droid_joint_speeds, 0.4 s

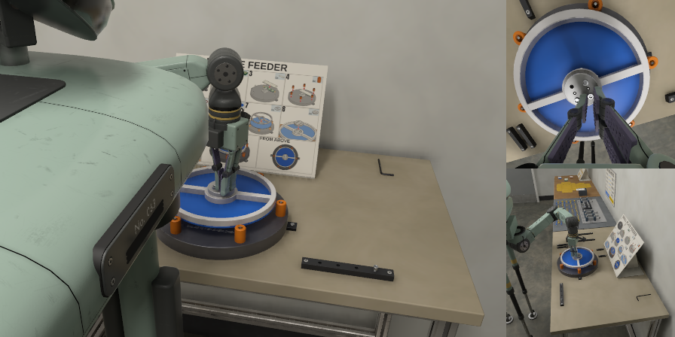R joints -46 106 70 117 66 100 -55, 606 -110 101, 0 0 -100, -35 -94 0, 9. Torso joints 603. Base. Camera -261 -306 589, 88 14 -45, 17 -98 4

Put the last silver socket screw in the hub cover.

[0.00, 0.00, 0.00, 0.00, 0.00, 0.00, -0.01, 0.80, 0.000, 0.000, 0.000, 0.000]
